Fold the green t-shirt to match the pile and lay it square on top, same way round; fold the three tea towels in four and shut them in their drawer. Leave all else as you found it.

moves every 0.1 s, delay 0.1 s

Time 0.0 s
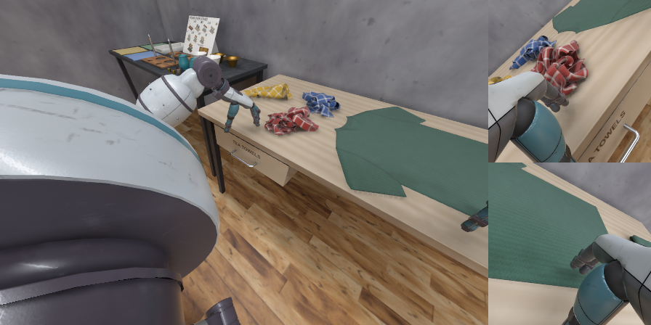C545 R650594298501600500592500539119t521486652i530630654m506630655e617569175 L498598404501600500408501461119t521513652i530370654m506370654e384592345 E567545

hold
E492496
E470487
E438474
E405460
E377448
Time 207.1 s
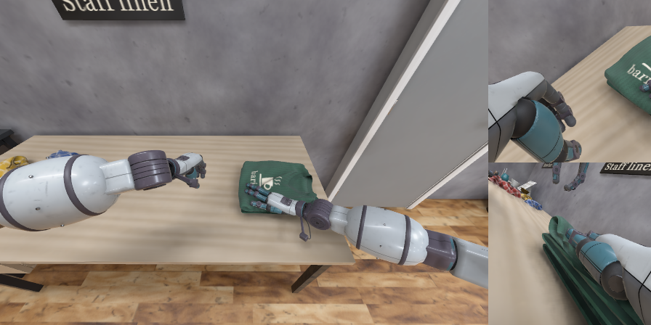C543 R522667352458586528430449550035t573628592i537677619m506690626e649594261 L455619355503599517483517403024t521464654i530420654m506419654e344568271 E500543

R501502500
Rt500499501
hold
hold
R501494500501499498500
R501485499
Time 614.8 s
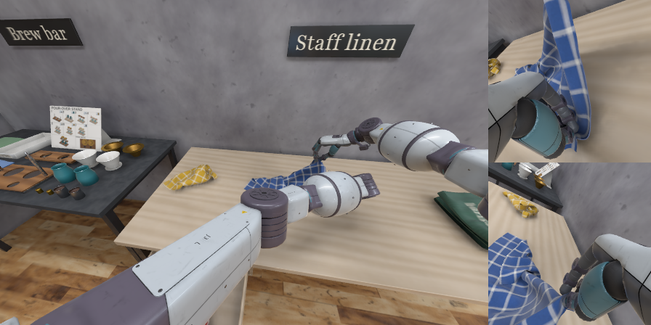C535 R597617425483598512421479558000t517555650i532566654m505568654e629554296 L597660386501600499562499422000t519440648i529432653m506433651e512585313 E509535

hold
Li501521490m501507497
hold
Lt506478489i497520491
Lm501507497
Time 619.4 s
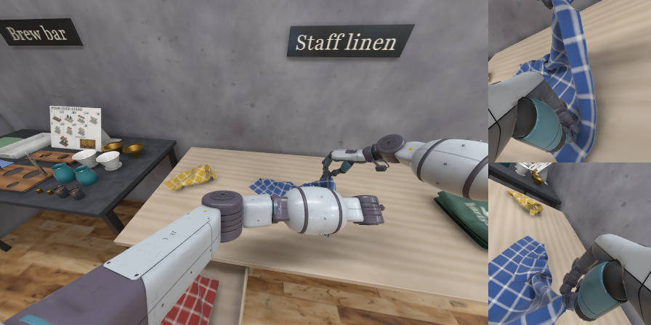C535 R600621399485598515427479565000t517555650i532566654m505568654e652550269 L589659360501600498539498408000t521443652i531435655m511435656e484596322 E509535

hold
hold
hold
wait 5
R500501497 L499501498
R500502493500501500500 L498502494500501500500
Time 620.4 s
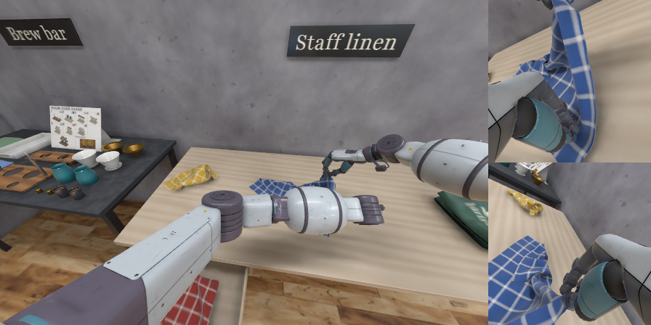C535 R600621399485598515427479565000t517555650i532566654m505568654e652550268 L589659360501600498539498408000t521443652i531435655m511435656e484596323 E509535

R501502489 L496502490500502500500
R501502486500501500500 L495502486500503500500
R501502483500502500500 L493503484500503500500
R501502482 L493503483500504500500
R501501481499501500500 L492503482499504501500
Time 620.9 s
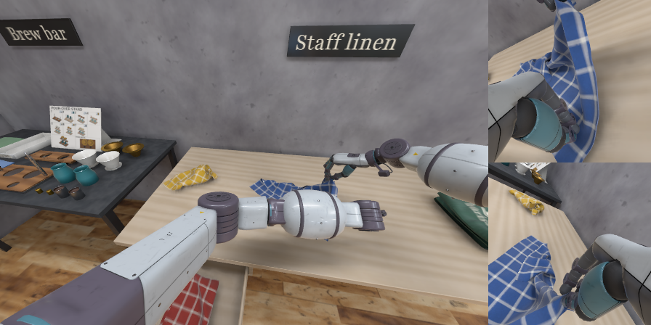C535 R600623392485598515429479567000t517555650i532566654m505568654e656549261 L586660354502600499535499406000t521443652i531435655m511435656e479599323 E509535

R500502482499502500500 L492503482499504501500
R501502482 L492503483500504500500
R501502481500501501500 L492503483500504500500
R501502481500501501500 L493503482499503500500
R501503481500502500500 L493503483499503500500
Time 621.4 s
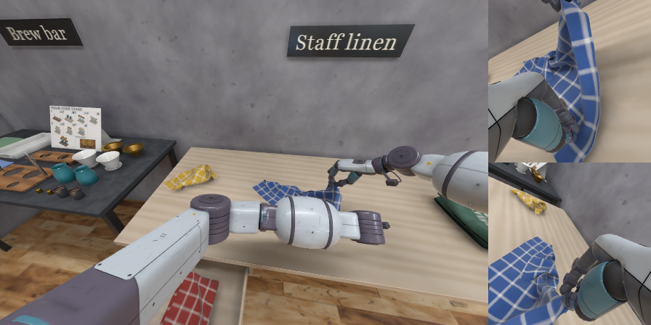C535 R601623382485598515431479569000t517555650i532566654m505568654e661548252 L583660345501600499528499404000t521443652i531435655m511435656e474601323 E509535

R500503482500502500500 L492503483499504501500
R500503482 L492503483499504501500
R500503482499501500500 L492503483500504500500
R501503482499502500500 L491503483500504500500
R501502482 L491503483499503500500
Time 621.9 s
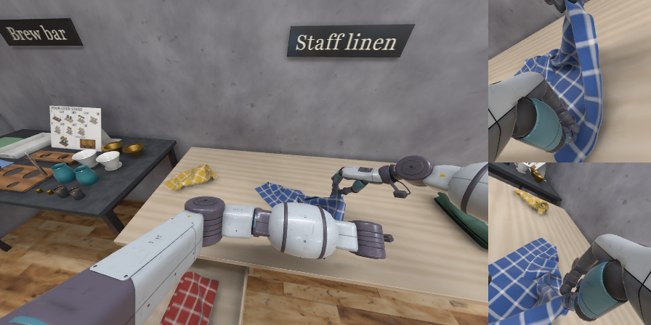C535 R601625372486598515433479572000t517555650i532566654m505568654e664547243 L579660336501600499521499402000t521443652i531435655m511435656e469604323 E509535

R501503481500501500500 L492503483499503500500
R500503481 L492503483499504501500
R501503481500501501500 L492503484500504501500
R500503482500502501500 L492503484500503500500
R500503481 L492503483499503500500
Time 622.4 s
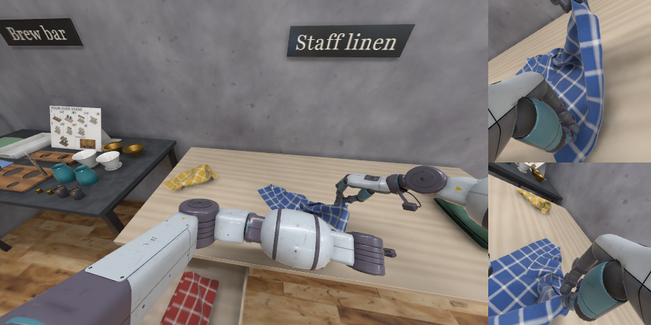C535 R601627362486598516435479573000t517555650i532566654m505568654e667547233 L575660328501600499515499401000t521443652i531435655m511435656e465606323 E509535

R500502482500501500500 L491503483499504500500
R501503482499501500500 L491503484499504500500
R500503483499501500500 L492503485500503501500
R500503485500501500500 L493503487500503501500
R500503488500501500500 L495503489
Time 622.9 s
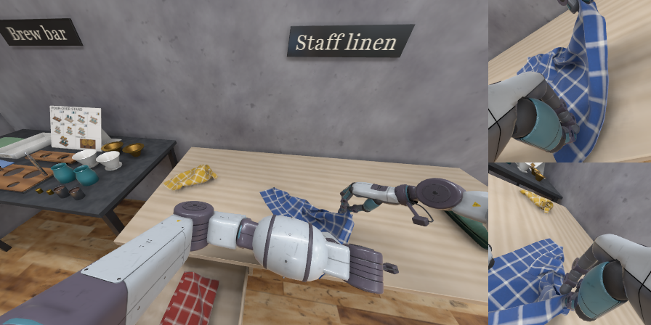C535 R601628352487598516437479575000t517555650i532566654m505568654e668547225 L571660320500600499509499400000t521443652i530435655m511435656e461608322 E509535

R501503492 L496503492499502500500
hold
R499501499
hold
L499503499
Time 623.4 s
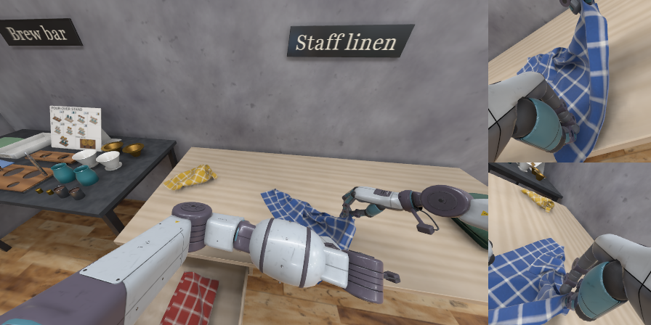C535 R601629349487598516438479575000t517555650i532566654m505568654e669547223 L569660317500600499506499400000t521443652i530435655m511435656e460608322 E509535

R501500501
hold
hold
R500500500
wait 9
R501502500
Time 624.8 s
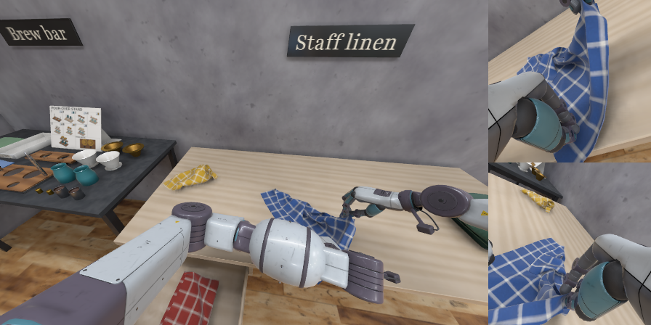C535 R601629349487598516438479575000t517555650i532566654m505568654e668547223 L569660317500600499506499400000t521443652i531435655m511435656e460608322 E509535

R501505500 L499503499
R502508499 L499503497
R502509499 L498503497
R503510499 L498503496
R503511499 L499503496
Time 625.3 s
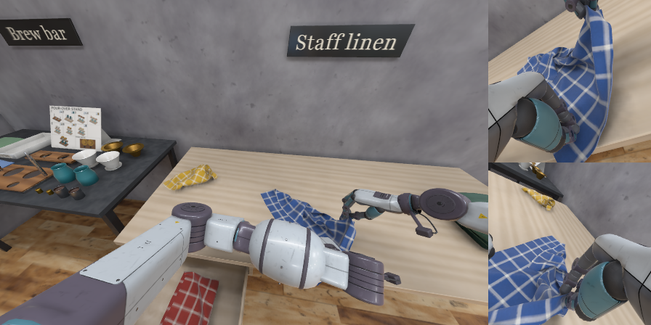C535 R602633349487598516438479575000t517555650i532566654m505568654e668548223 L569660316500600499506499400000t521443652i531435655m511435656e460609322 E509535

R503512499 L499503496
R503511499 L499503496
R503510500 L498503496
R503509500 L499503496
R502507499 L499503497
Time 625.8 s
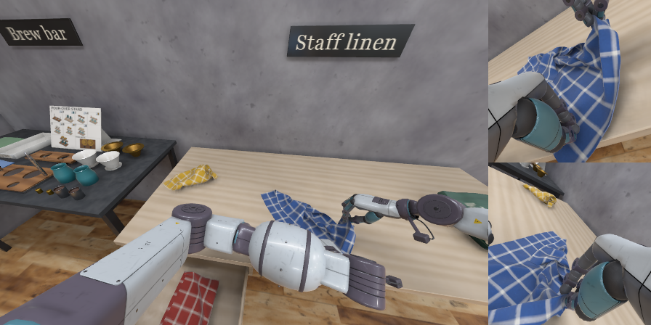C535 R604639348487598516438479575000t517555650i532566654m505568654e668549224 L568660314500600499506499400000t521443652i531435655m511435656e460609321 E509535

R502504499
R501502500
R500501500
hold
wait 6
L499497498501502500500t505466483i498527487
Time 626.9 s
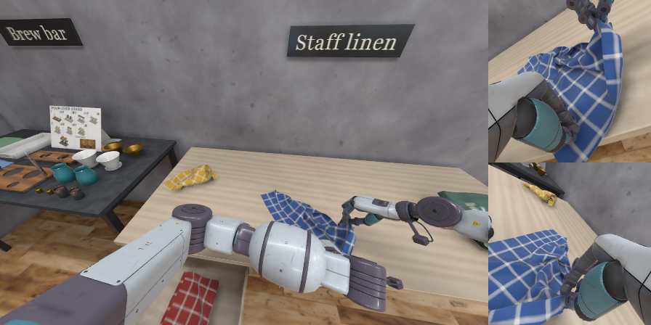C535 R604640348487598516437479575000t517555650i532566654m505568654e668550224 L568660314500600499506499400000t521443652i531435655m511435656e460610321 E509535

L498491496503504500500t503481490i499513494m496507495e499492505
L498485496504505500500t501508499i500495498m496492498e499488508
L498483494505507500500t501520501i500484500m497483499e499487508
L497488492507508500500t501526503i499483500m499484500e498489507
Rt509531485 L496494490508508499500t500519502m499488500e498492505
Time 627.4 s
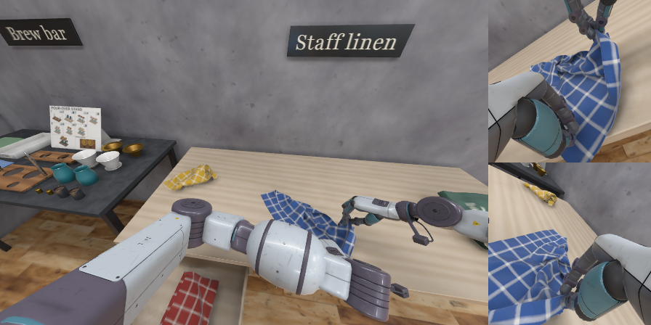C535 R604640348487598516437479575000t517555650i532566654m505568654e668550224 L568653312501600506497506400010t521455652i531425655m507424654e459604325 E509535

L495498489509507498500m499495500e497494504
L494500488509507498500
Rm502487494 L494500486509507498500
L494500485509507498500
L494500485509507498500
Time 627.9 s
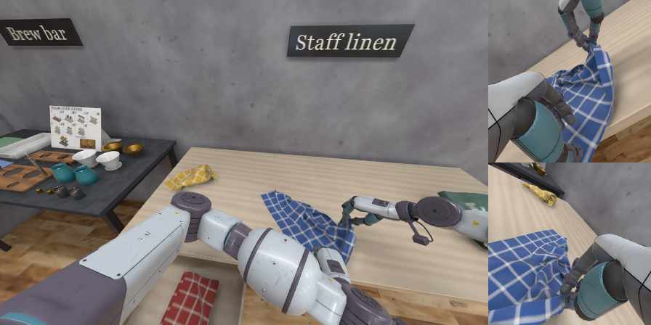C535 R604640348487598516437479575000t517555651i532566654m505569654e668550224 L565652306506597523484523404031t521468653i530416655m506416654e458602326 E509535

L494501486509507498500e503493504
L495501486510508498500
L495501488510508498500
L495501489509507498500e497503498
L495501491509507498500e491512494
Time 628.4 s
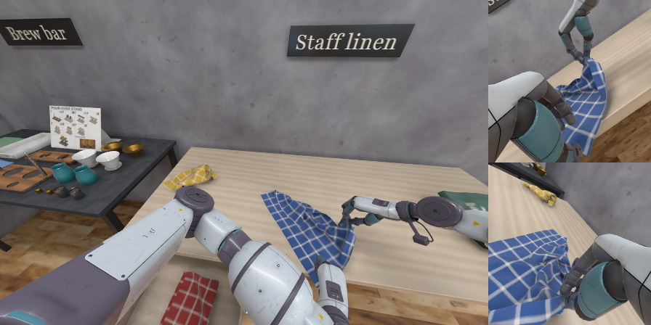C535 R604640348487598516437479575000t517555651i532566654m506569654e668550224 L562652299514591539472541413031t521468653i530416655m506416654e459599327 E509535

L496502493509507498500e487516493
L497503496509507497500e485515493
L498505497509507496500e482515492
L498507497509507495500e479516491
L497510497508507494500e478517490
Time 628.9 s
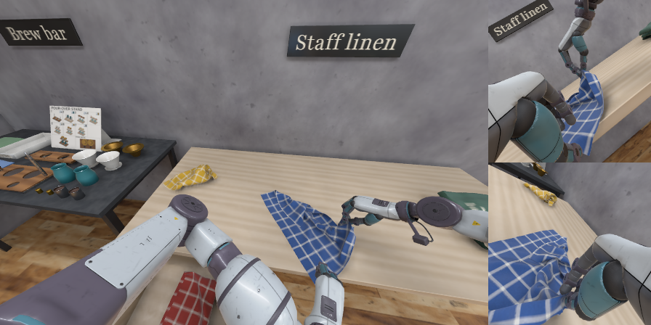C535 R604640348487598516437479575000t517555651i532566654m506569654e668550224 L561653297525582551465557426031t521468653i530416655m506416654e451608323 E509535

L497512498508507494500e477517490
L498513498509507495500e476518489
L498514499509507495500e476517488
L498514499508507495500e480513489
L498513499507506495500e484509492
